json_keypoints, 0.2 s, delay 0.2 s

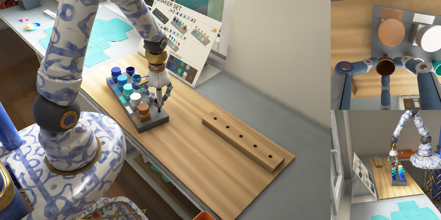R 424 50 103, 0 0 -100, 57 82 0, 33, tips 0 -25 145, 21 12 145, -21 12 145. Base. Camera -60 -558 798, 47 55 -69, 75 -66 -2
{"arm": {"points": [424.5, 50.4, 222.6, 409.0, 28.7, 102.7, 439.4, 72.2, 102.6], "thumb": [0.0, -25.3, 145.4], "index": [20.9, 12.1, 145.3], "middle": [-21.1, 11.7, 145.2]}, "base": [0.0, 0.0, 0.000]}

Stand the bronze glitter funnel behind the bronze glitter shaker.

{"arm": {"points": [424.3, 50.4, 219.1, 413.1, 34.6, 99.1, 435.2, 66.3, 99.1], "thumb": [0.0, -10.8, 139.2], "index": [2.9, 1.3, 136.4], "middle": [-2.5, 1.9, 136.4]}, "base": [0.0, -0.1, 0.000]}
